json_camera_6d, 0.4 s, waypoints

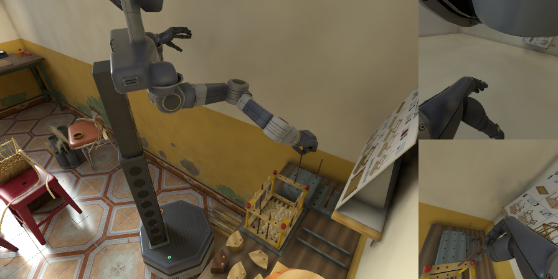R 361 45 935, 24 67 71, 89 -45 11, 0, tips 16 42 122, 16 60 126, 5 51 122, -10 41 66, -21 39 59. L -132 -516 1287, 87 16 46, -49 32 81, 96, tips 15 12 123, 21 -106 124, 4 -106 125, -13 -107 122, -28 -104 102. Base. Camera 980, -5 -79 -62
{"right": {"position": [0.361, 0.045, 0.935], "rotation": [-0.391, -0.598, 0.700, 0.888, -0.446, 0.114], "gripper": 0.000, "thumb": [0.016, 0.042, 0.122], "index": [0.016, 0.060, 0.126], "middle": [0.005, 0.051, 0.122], "ring": [-0.010, 0.041, 0.066], "little": [-0.021, 0.039, 0.059]}, "left": {"position": [-0.132, -0.516, 1.287], "rotation": [0.022, 0.933, -0.358, -0.486, 0.323, 0.812], "gripper": 0.096, "thumb": [0.015, 0.012, 0.123], "index": [0.021, -0.106, 0.124], "middle": [0.004, -0.106, 0.125], "ring": [-0.013, -0.107, 0.122], "little": [-0.028, -0.104, 0.102]}, "base": [0.000, 0.000, 0.000]}

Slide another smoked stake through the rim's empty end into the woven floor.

{"right": {"position": [0.361, 0.045, 0.935], "rotation": [-0.390, -0.598, 0.700, 0.888, -0.445, 0.114], "gripper": 0.000, "thumb": [0.016, 0.044, 0.122], "index": [0.016, 0.060, 0.126], "middle": [0.005, 0.050, 0.122], "ring": [-0.010, 0.040, 0.066], "little": [-0.021, 0.039, 0.059]}, "left": {"position": [-0.132, -0.517, 1.287], "rotation": [0.023, 0.933, -0.359, -0.485, 0.324, 0.812], "gripper": 0.096, "thumb": [0.015, 0.012, 0.123], "index": [0.021, -0.106, 0.124], "middle": [0.004, -0.106, 0.125], "ring": [-0.013, -0.107, 0.122], "little": [-0.028, -0.104, 0.102]}, "base": [0.000, 0.000, 0.000]}
